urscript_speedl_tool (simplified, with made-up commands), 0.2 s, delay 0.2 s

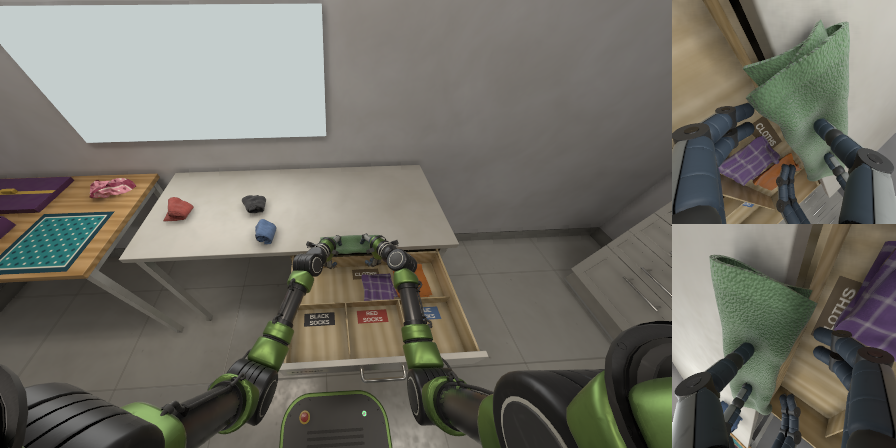R 125 800 548, -27 86 43, 36 50 -79, 66, tips 0 -42 145, 12 40 147, -12 40 147. L 0 800 540, 28 86 43, 37 -51 78, 66, tips 0 42 145, 12 -40 146, -12 -41 146. Base. Head -3 49. Camera 1606, 0 75 66, 100 0 0

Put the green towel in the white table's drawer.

right: speedl(in_tool([0.005, -0.014, -0.007, 0.20, 0.02, 0.03]), a=5)
right: rq_move(156)
right: set_thumb([0.000, 0.060, 0.000])
right: set_index([0.000, -0.057, 0.000])
right: set_middle([0.000, -0.057, 0.000])
left: speedl(in_tool([0.002, 0.015, -0.006, -0.19, 0.00, 0.01]), a=5)
left: rq_move(156)
left: set_thumb([0.000, -0.060, 0.000])
left: set_index([0.000, 0.057, 0.000])
left: set_middle([0.000, 0.057, 0.000])
set_base([0.000, 0.000, 0.00])
set_head([0.00, 0.00])
